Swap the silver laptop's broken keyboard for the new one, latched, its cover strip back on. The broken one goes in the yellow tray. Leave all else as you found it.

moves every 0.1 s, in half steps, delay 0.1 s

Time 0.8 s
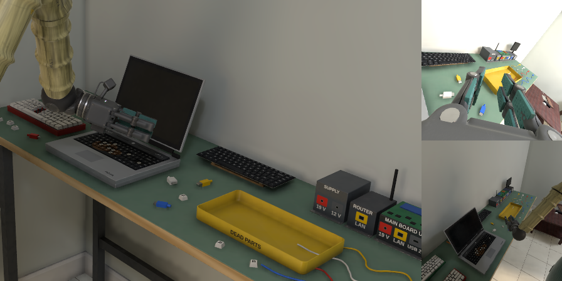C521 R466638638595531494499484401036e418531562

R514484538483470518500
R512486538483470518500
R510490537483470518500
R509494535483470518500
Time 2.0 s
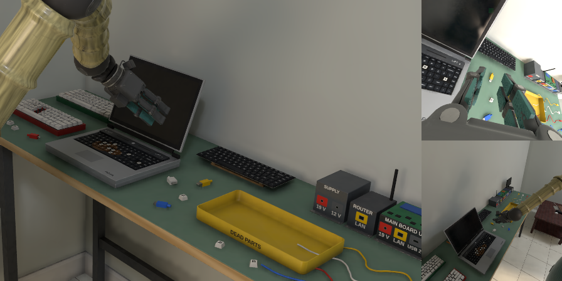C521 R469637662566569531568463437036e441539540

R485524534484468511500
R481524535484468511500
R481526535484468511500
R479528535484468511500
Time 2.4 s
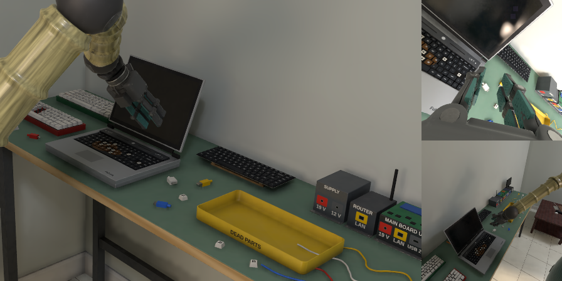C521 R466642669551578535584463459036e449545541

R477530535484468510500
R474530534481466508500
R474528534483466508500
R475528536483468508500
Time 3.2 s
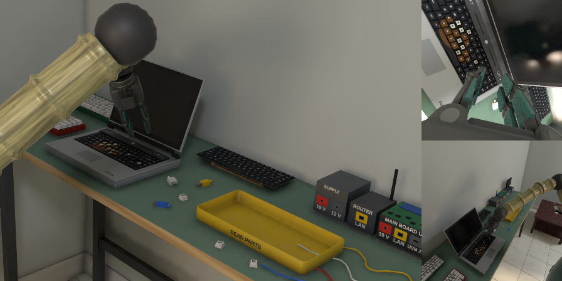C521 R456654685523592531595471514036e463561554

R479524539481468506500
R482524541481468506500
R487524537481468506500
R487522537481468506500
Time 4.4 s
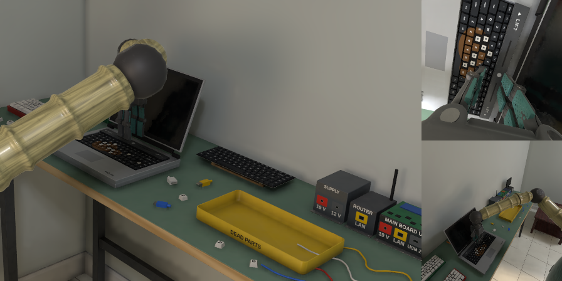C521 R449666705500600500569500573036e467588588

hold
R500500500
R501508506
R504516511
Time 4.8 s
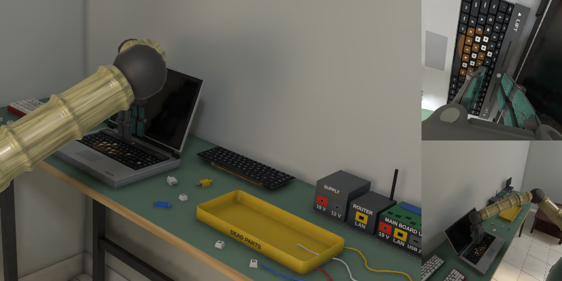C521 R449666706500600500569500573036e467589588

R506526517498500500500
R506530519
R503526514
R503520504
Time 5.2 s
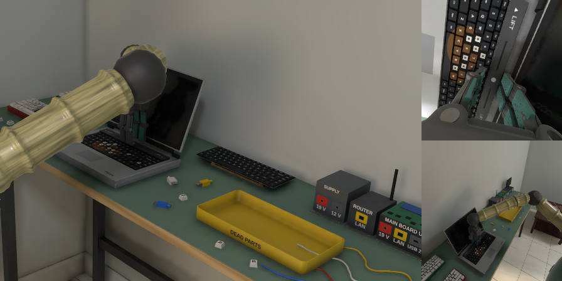C521 R450672709499600499569501573036e466592592

R502514500
R500512500
hold
hold
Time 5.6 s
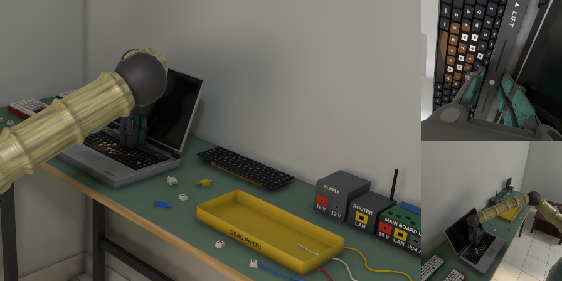C521 R451674710500600500569500573036e467594593

hold
R498504500498500500484
hold
hold
hold
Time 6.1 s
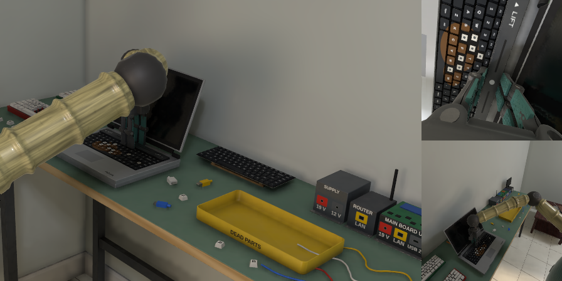C521 R451674710500600500569501573030e467594593

hold
R500506500
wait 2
R498504500502500498500
R498502500505500495500
R498498498509500492500
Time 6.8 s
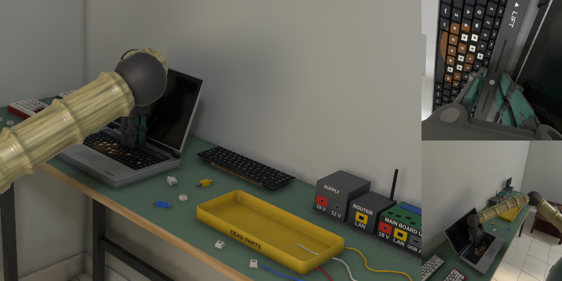C521 R451674710500600500569500573029e467594593

R498494498510500490500
R498492498
R500494500500500500500
R500492502495500505500
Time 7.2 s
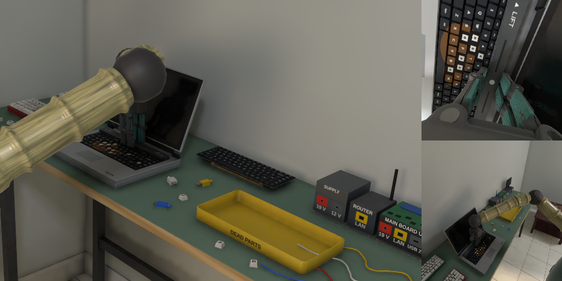C521 R450673709504600504569494573029e467591591

R500484502493500507500
R500478500495500505500
R500480500
hold
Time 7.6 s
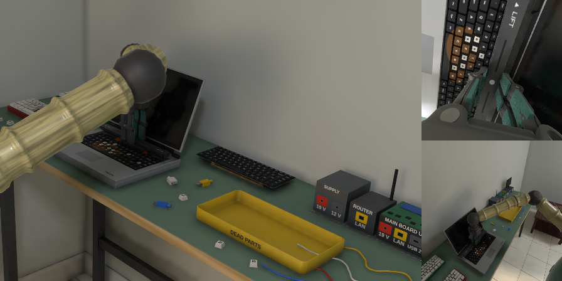C521 R450670709500600500569500573029e466592592

R500496500
hold
hold
R485494485
R468490466
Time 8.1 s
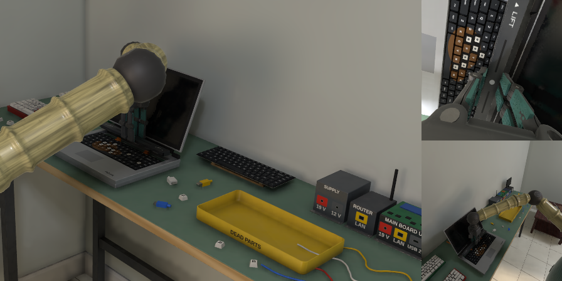C521 R450669709500600500569500573029e466592592

R447490443
R433494430
R425496424
R423498424e499460457
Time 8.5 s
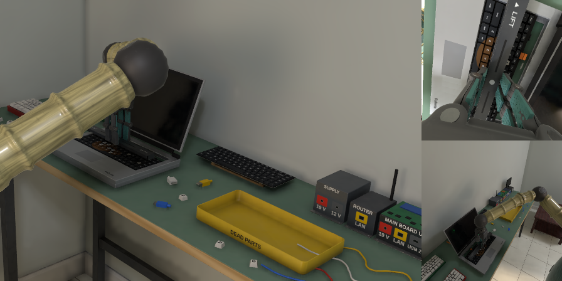C521 R438667696501600501569499573029e468585583

R428502427
R437508433
R454516454
R472520473
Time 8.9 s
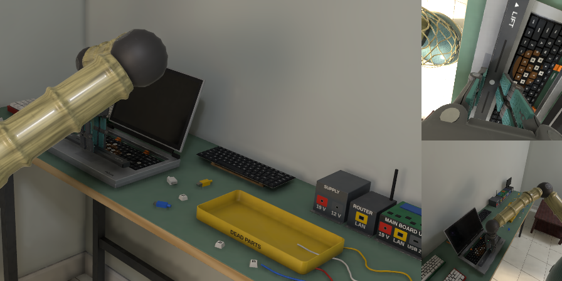C521 R424668681501600501569499573029e468578575

R487518488
R497512496498500500513
R500504500
R500500500500500500500
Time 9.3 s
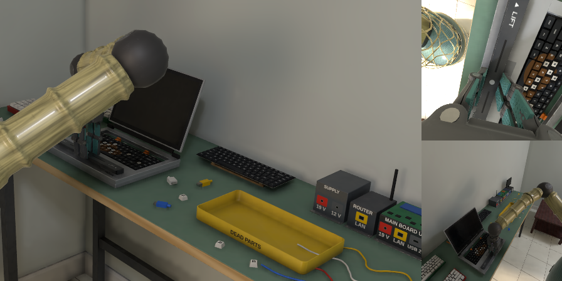C521 R422672679500600500569500573034e468578574

hold
hold
hold
R498500502
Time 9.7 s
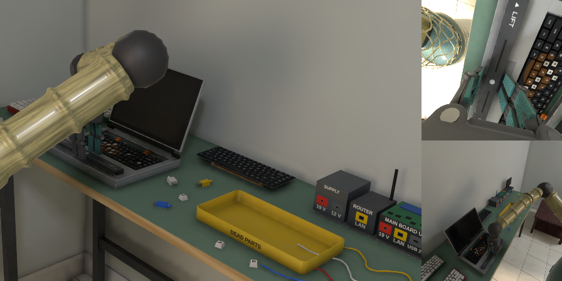C521 R422672679500600500569500573042e468578574

hold
hold
hold
R504490501502500500500
R513480505504500497460
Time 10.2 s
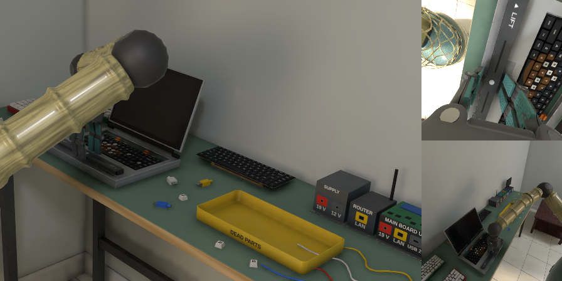C521 R421672679500600500569500573042e468578574

R539480519510500490460
R566486533517500482460
R587498545522500479500
R594510550526500476500
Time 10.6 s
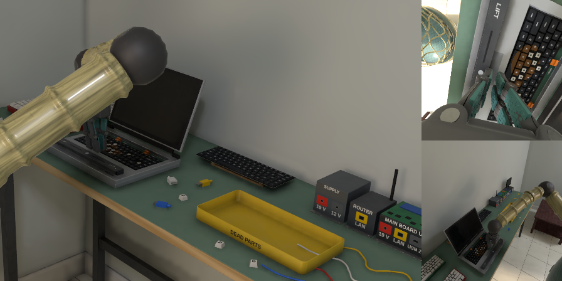C521 R430668683507599507568490572000e468576572

R596516550526500476500
R592516548524500477500
R571518538520500479500
R548520527515498485500
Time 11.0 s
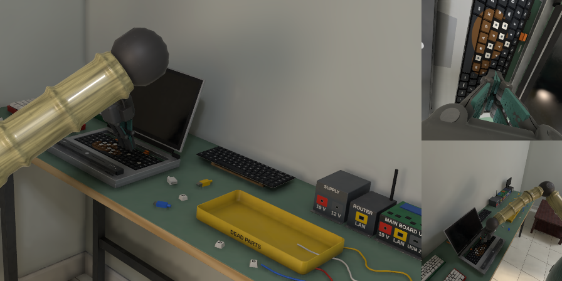C521 R450671694523594524565467568000e468576571

R526520515
R510518508
R506514507
R508510509
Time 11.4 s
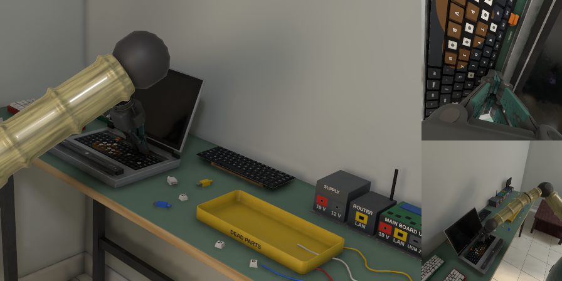C521 R457675698529591531562458566000e469578572

R513512514
R515510513
R508500511
R499494506
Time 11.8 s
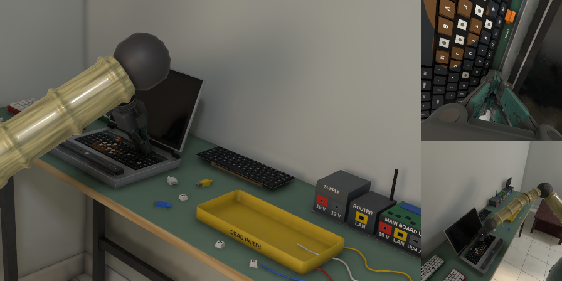C521 R459675700529591531562458566000e469579573

R479486515
R457482527
R434488544
R420496555
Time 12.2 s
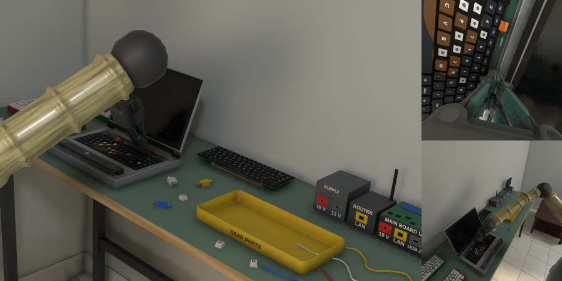C521 R455673703529591531562458566000e467578577

R427502554
R445506542
R470510523
R491516508
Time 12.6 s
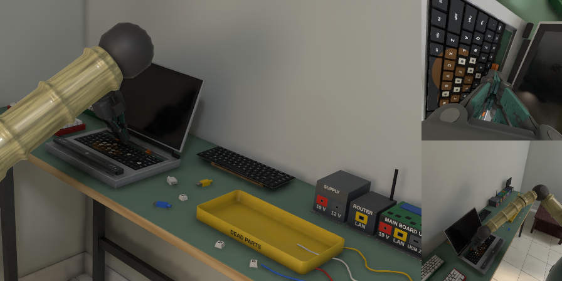C521 R440673714529591530562458566000e459578590

R503514505
R508510509e497504507
R513510514
R515510515
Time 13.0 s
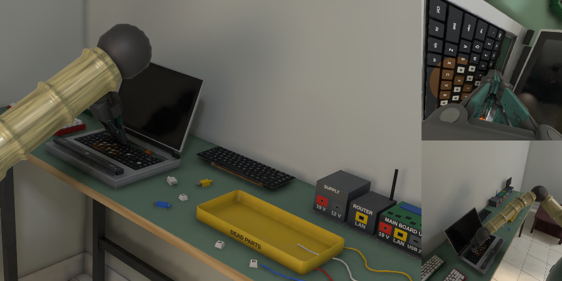C521 R439675715529591531562458566000e458579592

R512504510
R504498501
R500484488496502503500
R497474476491502508540
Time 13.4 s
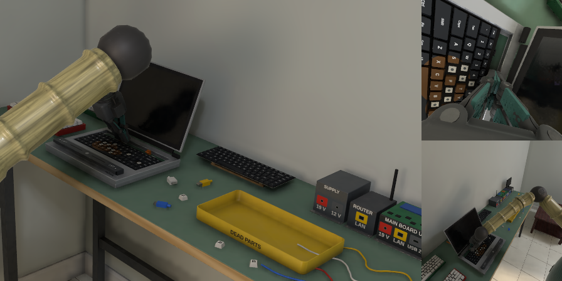C521 R441675717529591531562458566000e458580592

R497480464484500513540
R497494458478500521540
R499506457476500523540
R500508459476500523540
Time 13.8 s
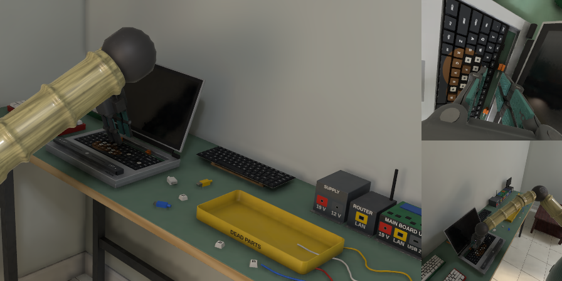C521 R440671710520596521566472570041e462581588

R498510460474500524540
R501510463474500524535
R502510469479500519500
R501506477486500513500
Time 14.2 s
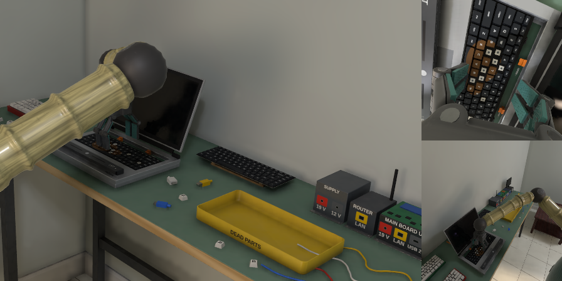C521 R440673702502600503568496573104e468588586

R498502488491500508500
hold
R500500500
hold
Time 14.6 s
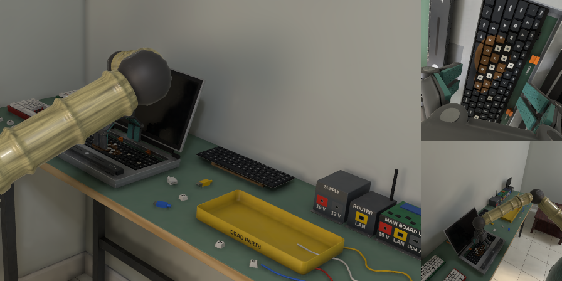C521 R440674699496600496568506573112e469591586

R500502500
R500510500
R498518498
R498524498502500498500
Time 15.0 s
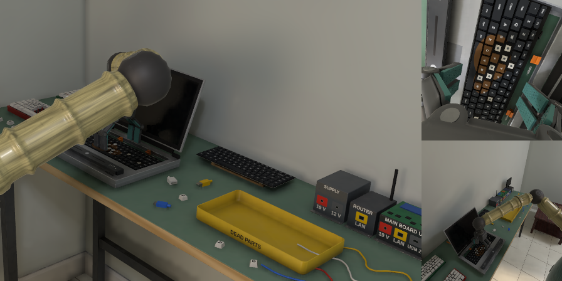C521 R440675699496600496568506573112e470592586

R498528498
R498528498502500498500
R498526498504500497500
R500528498505500495500
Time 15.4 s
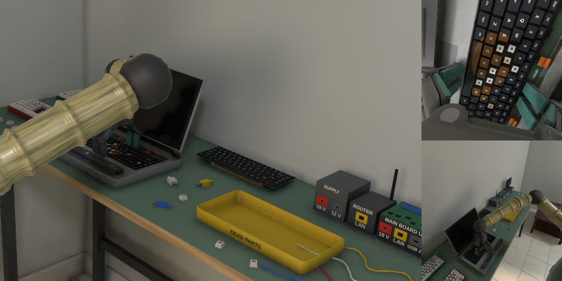C521 R440679698497600497568504573112e470593587

R500530500505500495489
R500532500
R500532498
R497532496
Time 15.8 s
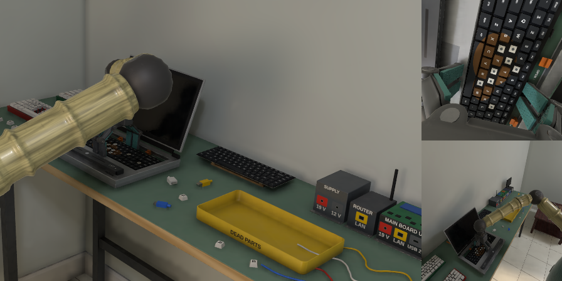C521 R440679698496600497568505573110e471594587

R494534493508500490500
hold
R494532493512500487500
R494530493513500485500
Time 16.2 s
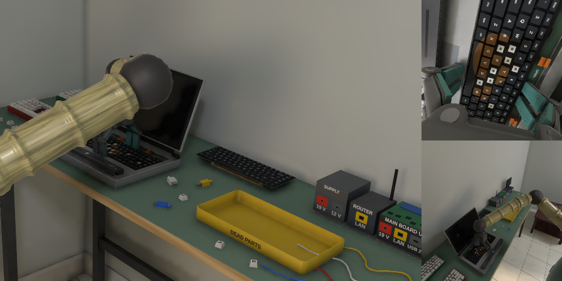C521 R440679698496600496568505573109e470593587

R494528493517500482500
R494528493519500482500
R495528495515500483500
R497526496510500488500
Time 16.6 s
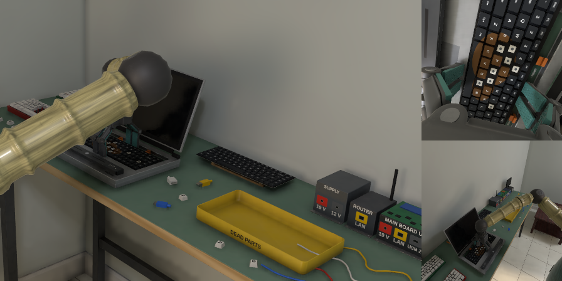C521 R439678698500600501569500573109e470591585

R497522496508500490500
R497516496506500491485
R498512498507500493500
R497510496
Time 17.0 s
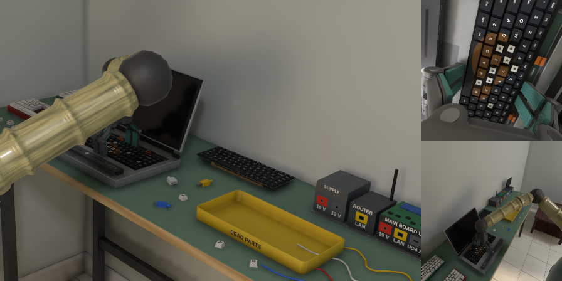C521 R440678698500600501569500573103e470591585

R495512495
R495512495505500493500
R495514495
hold
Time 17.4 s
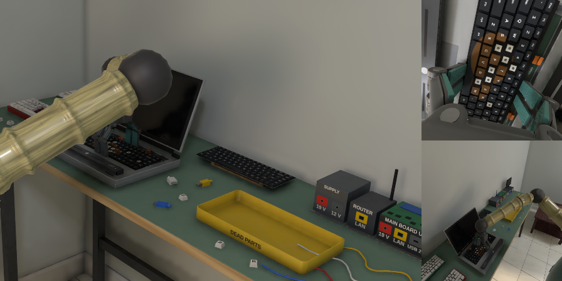C521 R440677698501600502569498573102e470590585

hold
R495512495
R497510496
R497504496502500498500
R500494498
R503480495
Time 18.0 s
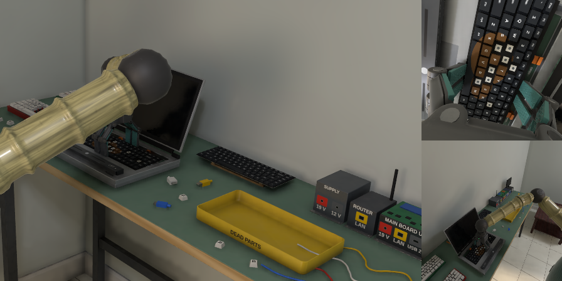C521 R440677698501600502569497573102e470590584

R512464487504500497500
R525452474509500494500
R537448462512500489500
R552448446516500487500e511450414
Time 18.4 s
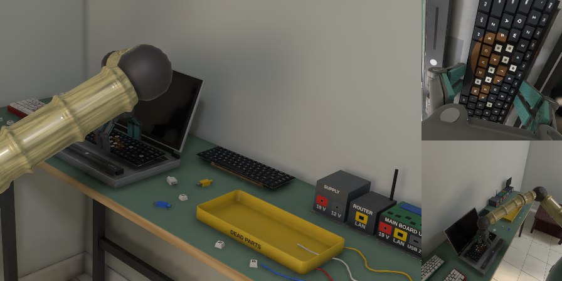C521 R443671695504600506568493573102e471586579

R562456436519500484500e515456397
R571468426519500484500e520470388
R574480423518500486500e522482387
R576488423514500487500
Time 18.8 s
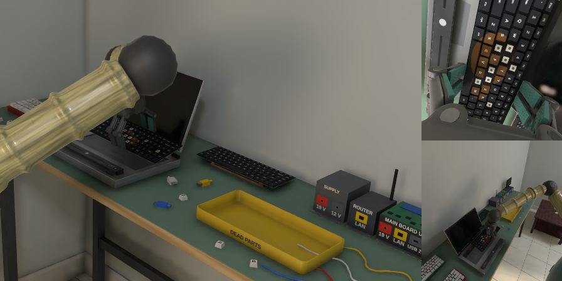C521 R456662682516597520566475570102e474577557

R574492423512500487500
R574496423510500488500
R576496423506500491500
R576498423502502491500
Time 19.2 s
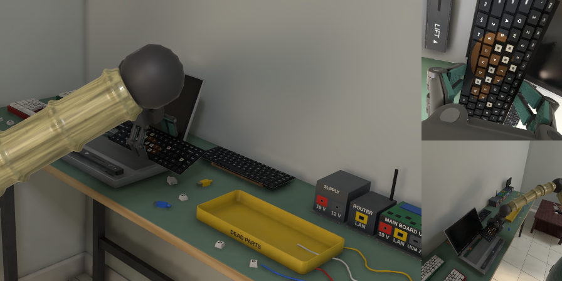C521 R472660666525592530563462567102e478576534

R576498425501502494500
R576500425497502495500
R576500425495502495500
R576500425493502497500
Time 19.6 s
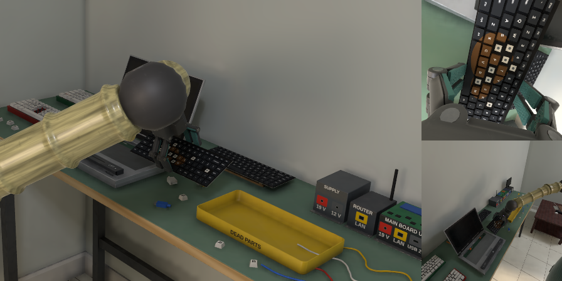C521 R489659649529591530562458566102e480579515

R574498423492502502500
R576500423491502504500e504528440
R578504425489502504500
R578506425486502509500
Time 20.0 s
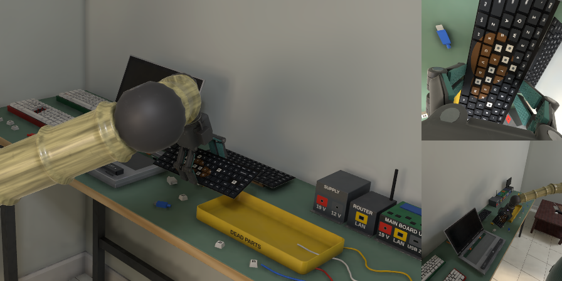C521 R506659632529592525562462568102e480584500

R576504425486502511500
R575506427485500515500
R577512427483500518500
R575520429484502520500
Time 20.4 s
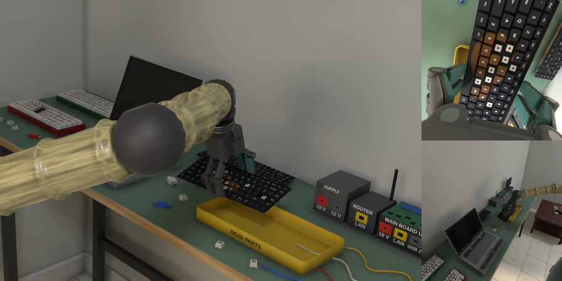C521 R523660616521597516566474571102e481589492

R570528433482502522500
R562532442484502520500
R550538455485502517500
R533530471488502513500
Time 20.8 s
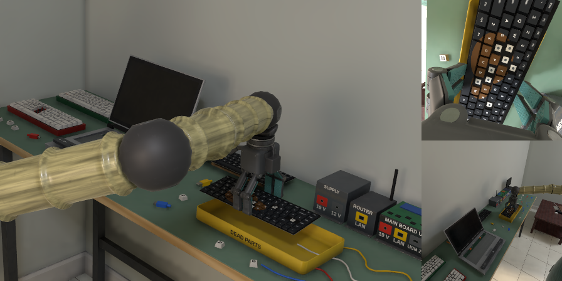C521 R539666601505600504569494572102e484595492

R517520484491500508500
R505508495
hold
hold
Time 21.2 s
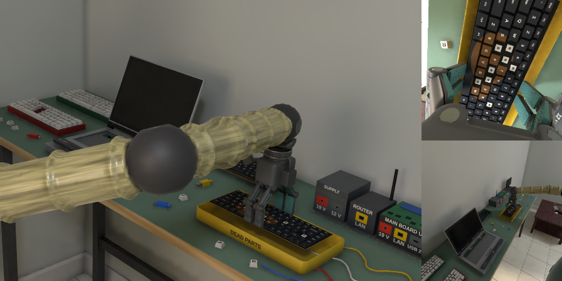C521 R544671597498600498569503572102e486598495

hold
R500498500
R500500500
R500510502
R500522502
R501534504
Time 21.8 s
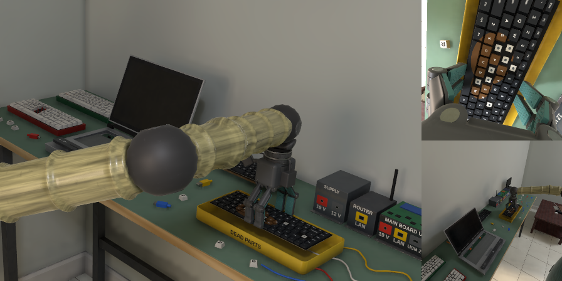C521 R544672597498600498569503572102e486598495

R501542504
R500536502
R500526502
R500514500
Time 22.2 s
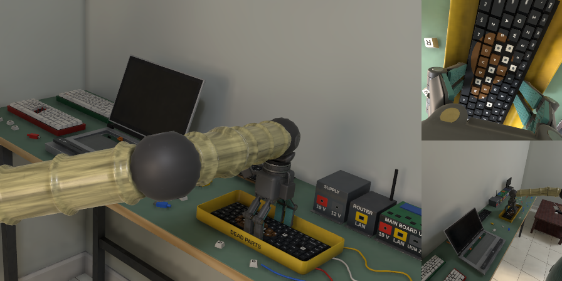C521 R545680597498600498569503572102e488601496

R498506500500500500510
R498502500500500500500
hold
R500498500
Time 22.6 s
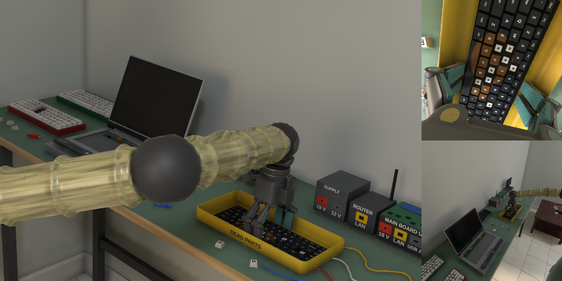C521 R545683598498600499569502572112e488602495

hold
hold
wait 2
R500492500
R500484502
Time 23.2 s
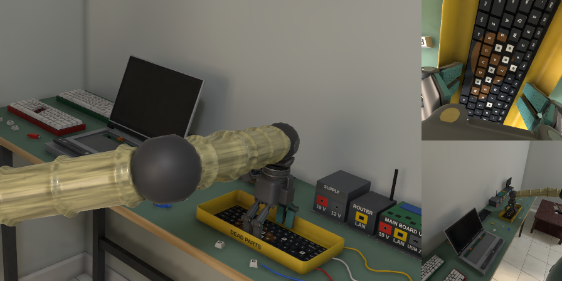C521 R545682597498600498569503572112e488602496

R497468507502500498500
R497454513503500495491
R494444530504500491500
R490442549507500484500
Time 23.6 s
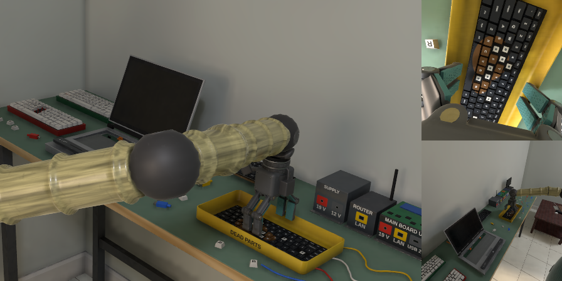C521 R545676599500600500569500572111e487600495

R486446570512500479500
R483458585516500478500
R483470595519502482500
R482482602519502484500
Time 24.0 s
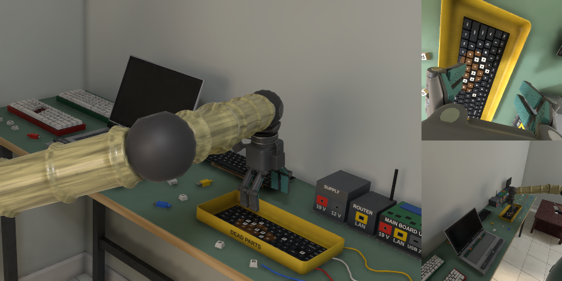C521 R542665613513599508568485572103e485593500

R481488604518502490500
R481492604518502496500
R483494604515500505500
R483496606513498512500
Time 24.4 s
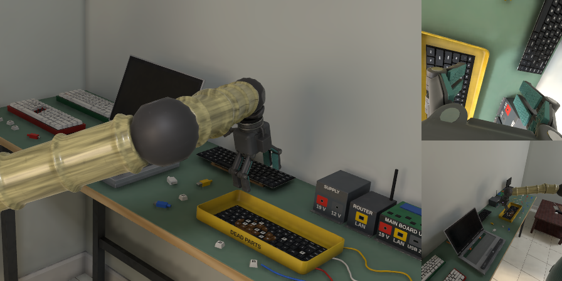C521 R538662635521596520568471567103e486592511

R483498606510498518500
R483500606509498523500
R484502601507496525500
R486508601504494528500
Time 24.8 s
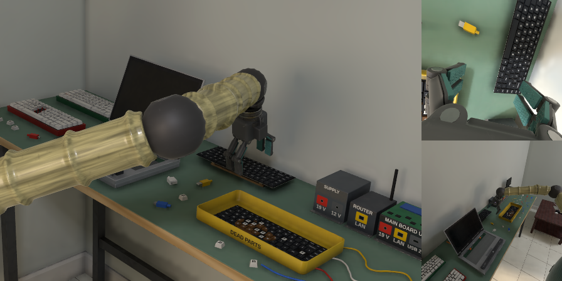C521 R534661658508596527571476566103e489596529

R486516599502492530500
R487526595503492532500
R490530580504492530500
R493530563503492524500
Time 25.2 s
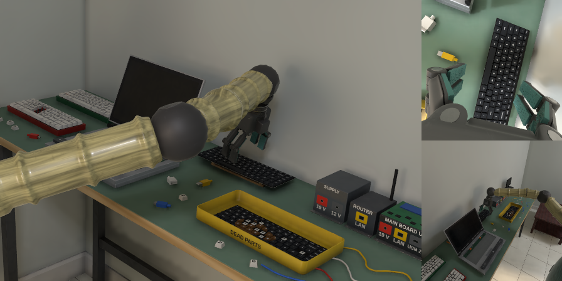C521 R531664679484595528571491570103e490608553

R494522542501494516500
R495516526500498510500
R498508509501500504500
hold
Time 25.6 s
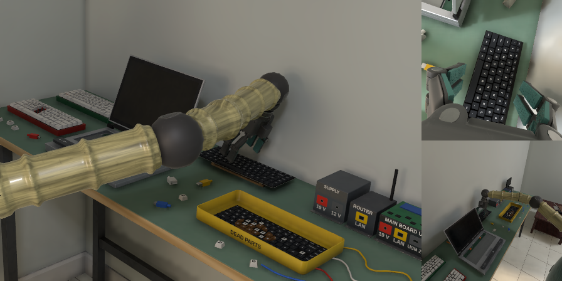C521 R530669689470591528568500573103e488618568

R500498500
hold
hold
R500508500
